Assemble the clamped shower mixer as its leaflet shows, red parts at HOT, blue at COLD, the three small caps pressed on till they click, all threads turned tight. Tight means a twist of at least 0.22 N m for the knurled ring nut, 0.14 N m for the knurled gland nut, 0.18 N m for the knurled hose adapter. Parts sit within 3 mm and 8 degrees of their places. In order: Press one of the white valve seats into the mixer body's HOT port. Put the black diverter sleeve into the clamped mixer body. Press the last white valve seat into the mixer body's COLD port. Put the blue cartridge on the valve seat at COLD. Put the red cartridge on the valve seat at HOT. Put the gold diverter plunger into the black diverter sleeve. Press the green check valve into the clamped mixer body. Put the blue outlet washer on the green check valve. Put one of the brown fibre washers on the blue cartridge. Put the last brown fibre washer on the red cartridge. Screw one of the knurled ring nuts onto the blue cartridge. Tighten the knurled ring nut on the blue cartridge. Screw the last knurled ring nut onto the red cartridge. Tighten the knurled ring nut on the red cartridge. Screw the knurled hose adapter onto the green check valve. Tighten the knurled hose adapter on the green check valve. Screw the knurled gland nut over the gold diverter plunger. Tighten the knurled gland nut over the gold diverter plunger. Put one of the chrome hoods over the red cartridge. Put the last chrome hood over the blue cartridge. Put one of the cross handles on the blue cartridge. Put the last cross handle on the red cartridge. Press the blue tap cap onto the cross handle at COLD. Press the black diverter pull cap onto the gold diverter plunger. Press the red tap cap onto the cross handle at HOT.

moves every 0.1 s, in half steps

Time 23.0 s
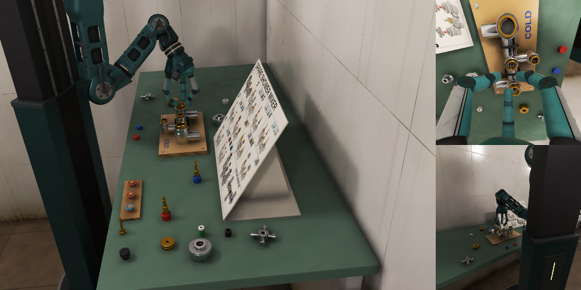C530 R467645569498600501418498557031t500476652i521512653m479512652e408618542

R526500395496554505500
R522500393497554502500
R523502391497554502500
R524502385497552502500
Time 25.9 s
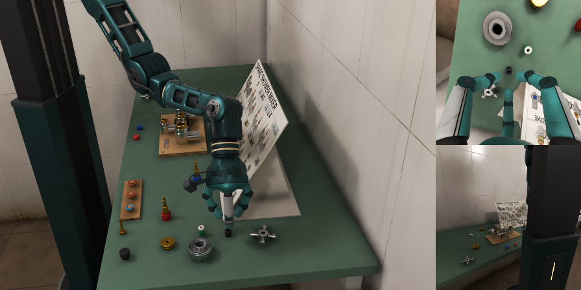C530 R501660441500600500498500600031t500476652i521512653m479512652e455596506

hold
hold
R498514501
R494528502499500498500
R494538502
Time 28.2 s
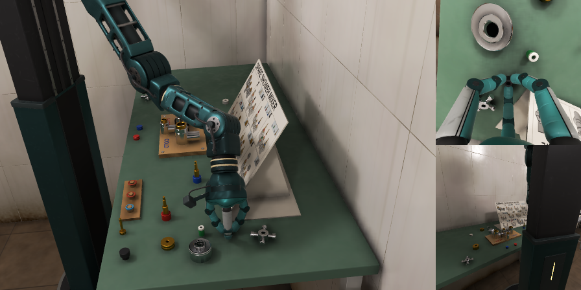C530 R500670441501600500498500600012t500486653i512507653m486508653e455595505

Rt500507495i489494493m511494493
Rt500508496i488493494m511494494
R500498500i489494494
R500482500
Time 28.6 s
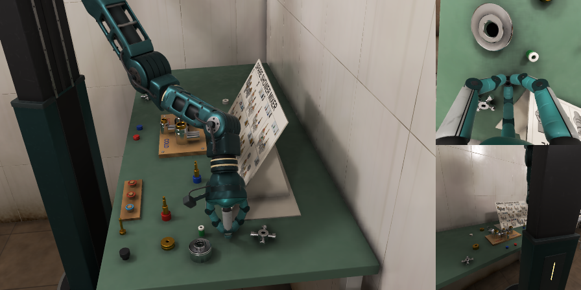C530 R500669441500600500498500600011t500486652i511506652m487507652e455595505

R500466500
R498446504t500508496
R495436513
R487444534501498502500
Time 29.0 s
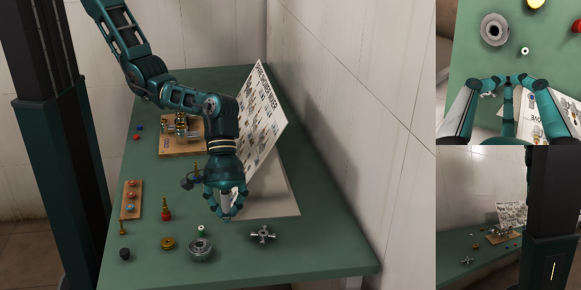C530 R500657443501600499497501600010t500487652i511506652m487507652e453598507

R477460558501496502500
R466472583501494502500
R460474602501490502500
R459474612501488502500
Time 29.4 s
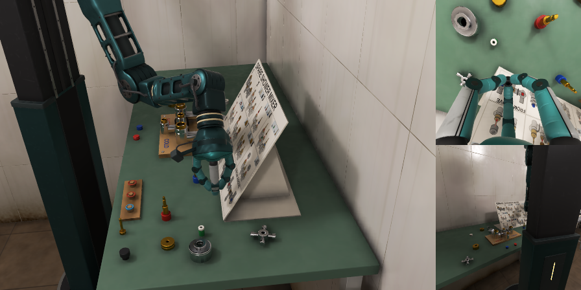C530 R492651462500600499492501600010t500487652i511506652m487507652e444608520

R463474614501486502500
R467476616503484500500
R472476616503482500500
R478476618501476502500
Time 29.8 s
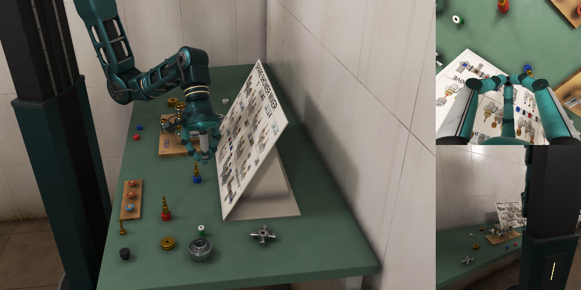C530 R486645487501600499479501598010t500487652i511506652m487507652e432615535

R485478621501472502500
R494482622503468500500
R499486623504464502500
R504488623502460503500
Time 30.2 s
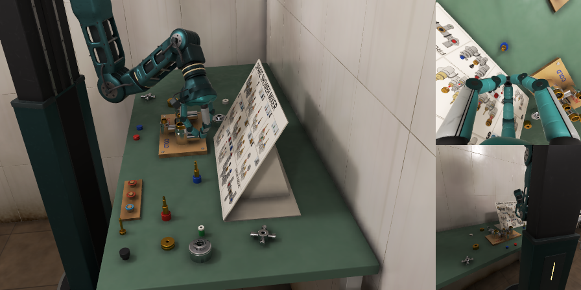C530 R484641513500600499456501590010t500487652i511506652m487507652e423618544

R508490619501458502500
R513492611503458500500
R512496600503462500500
R510510576503470500500
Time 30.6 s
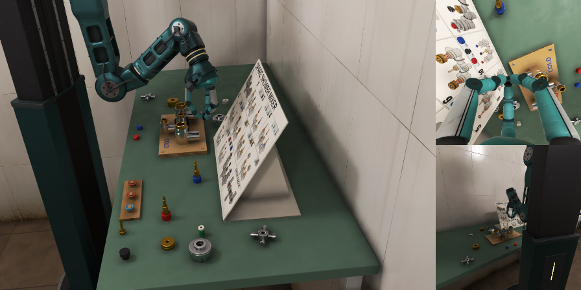C530 R486639536500600499432501573010t500487652i511506652m487507652e419618547

R509526550503480500500
R506536525503490500500
R501538509502496499500
R501524502
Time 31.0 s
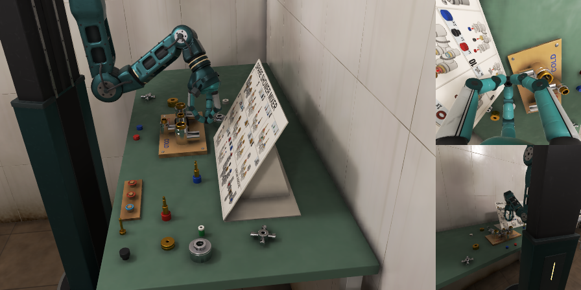C530 R487646540500600500427500568010t500487652i511506652m487507652e416618547

R500508500
hold
hold
B500500501
B494500510
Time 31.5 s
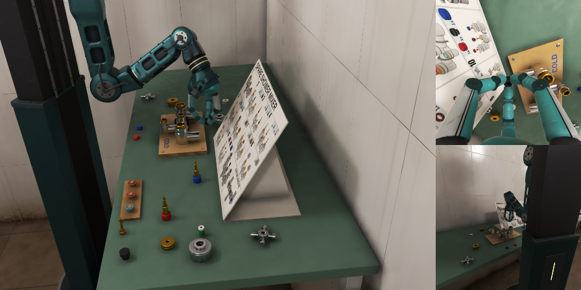C530 R487647540500600500427500568010t500487652i511506652m487507652e415618547

B484500527
R497498502 B473499545
B466498557
B464498561
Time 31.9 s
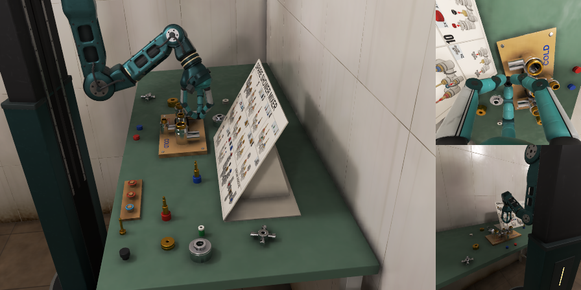C530 R478647553500600500419500559010t500487652i511506652m487507652e406618551

R497498502 B466498556
B473499545
B483499528
R507504495 B494500511
